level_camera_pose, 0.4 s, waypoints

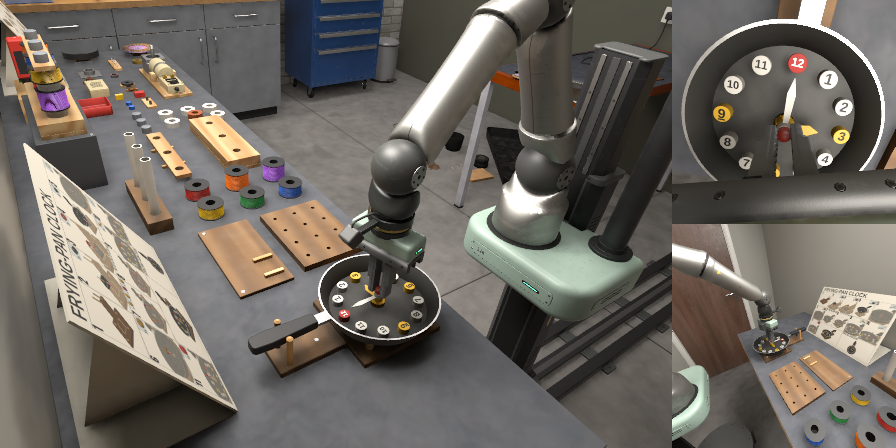R 105 525 578, 0 100 0, -76 0 65, 13. Camera 600, 3 57 82, 100 -6 0
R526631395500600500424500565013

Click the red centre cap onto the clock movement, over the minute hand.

R526631395501600499424501565028
